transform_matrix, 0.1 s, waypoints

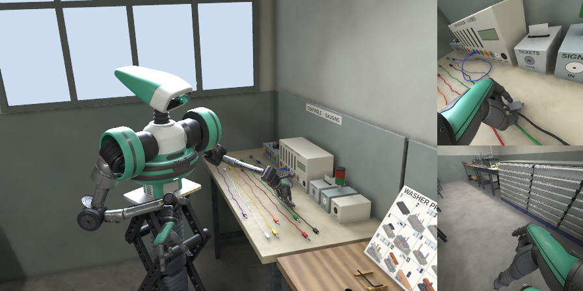R 277 -196 91, 60 0 -80, -1 -100 -1, 72, tips 15 -12 123, 15 106 124, 6 43 74, -10 40 66, -22 39 60. L 257 544 22, 29 11 -95, 36 -93 -1, 13, tips 15 -27 124, 15 -66 125, 7 -43 74, -10 -40 66, -22 -39 60. Base. Camera 1170 -859 850, -67 68 -30, 72 69 -5
right matrix: 0.803 -0.008 0.596 0.277 -0.012 -1.000 0.002 -0.196 0.596 -0.009 -0.803 0.091; gripper: 0.072; thumb: 0.015 -0.012 0.123; index: 0.015 0.106 0.124; middle: 0.006 0.043 0.074; ring: -0.010 0.040 0.066; little: -0.022 0.039 0.060
left matrix: 0.889 0.355 0.288 0.257 0.336 -0.935 0.115 0.544 0.310 -0.005 -0.951 0.022; gripper: 0.013; thumb: 0.015 -0.027 0.124; index: 0.015 -0.066 0.125; middle: 0.007 -0.043 0.074; ring: -0.010 -0.040 0.066; little: -0.022 -0.039 0.060
base: 0.000 0.000 0.000

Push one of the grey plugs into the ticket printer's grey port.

right matrix: 0.803 -0.008 0.595 0.277 -0.012 -1.000 0.002 -0.196 0.595 -0.009 -0.803 0.091; gripper: 0.071; index: 0.016 0.106 0.124; little: -0.021 0.039 0.060
left matrix: 0.888 0.358 0.288 0.256 0.338 -0.934 0.117 0.544 0.311 -0.006 -0.950 0.023; gripper: 0.007; thumb: 0.015 -0.031 0.124; index: 0.016 -0.061 0.125; ring: -0.010 -0.040 0.065; little: -0.021 -0.039 0.059
